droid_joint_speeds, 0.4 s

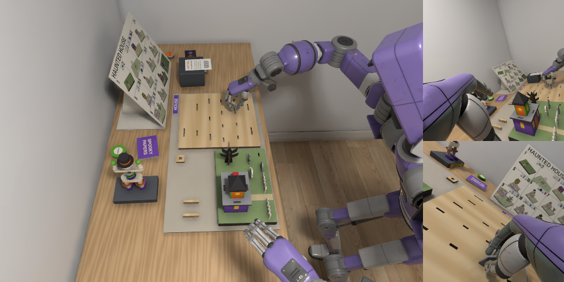R joints 118 77 -82 105 71 -56 29, 566 -364 49, 6 0 -100, 100 6 6, 8, tips 15 35 124, 24 58 126, 7 59 125, -10 40 66. L joints 112 83 -58 105 134 -53 -19, 498 248 230, 12 -56 -82, -70 53 -47, 96, tips 15 12 123, 21 -106 124, 4 -106 125, -13 -107 122. Torso joints 314. Base. Camera 629 485 887, 2 -62 -78, -100 -4 0

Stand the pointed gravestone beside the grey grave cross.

[-0.02, 0.00, -0.01, -0.01, -0.01, 0.03, 0.00, 1.00, 0.000, 0.000, -0.002, 0.000, -0.013, 0.000, 0.000, -0.014, 0.000, 0.000, 0.000, 0.000, 0.00, 0.00, 0.00, 0.00, 0.00, 0.00, 0.00, 0.00, 0.000, 0.000, 0.000, 0.000, 0.000, 0.000, 0.000, 0.000, 0.000, 0.000, 0.000, 0.000, 0.000, 0.000, 0.000, 0.000]
